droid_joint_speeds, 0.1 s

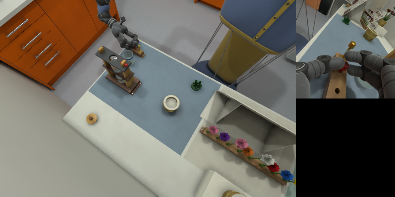R joints 90 78 -122 97 -33 66 89, 576 -424 61, -12 94 -30, 86 26 45, 1, tips 0 -14 158, 15 7 159, -15 14 160. Torso joints 630. Base. Camera 885 102 782, -18 -27 -94, -76 65 -4

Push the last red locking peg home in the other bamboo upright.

[0.14, 0.03, 0.01, 0.05, -0.23, 0.04, -0.09, 1.00, 0.000, 0.000, 0.000, 0.000, 0.000, 0.000, 0.000, 0.000, 0.000, 0.000, 0.000, 0.000, 0.00]
